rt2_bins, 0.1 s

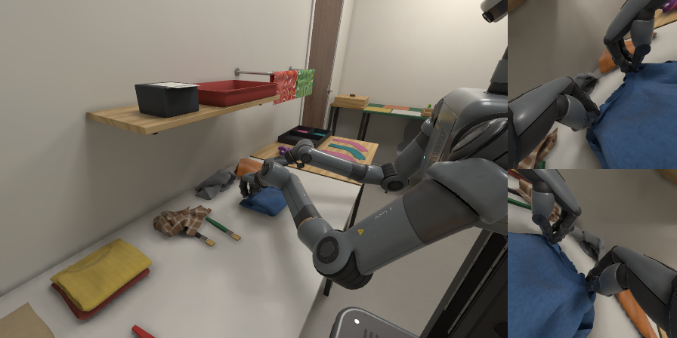R 650 -131 826, 25 9 -96, 89 36 27, 0, tips 16 43 124, 24 54 126, 6 52 126, -13 48 121. L 651 3 824, 25 -10 -96, -89 36 -27, 0, tips 15 -43 122, 24 -49 124, 6 -55 124, -13 -48 121. Base. Camera 232 672 1317, 47 -77 -43, -85 -53 2

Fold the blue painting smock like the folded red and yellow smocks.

0 129 128 128 128 128 128 239 126 103 134 130 146 131 128 142 130 127 143 129 129 128 128 128 128 128 233 127 150 133 130 109 131 128 118 129 127 120 128 128 128 128
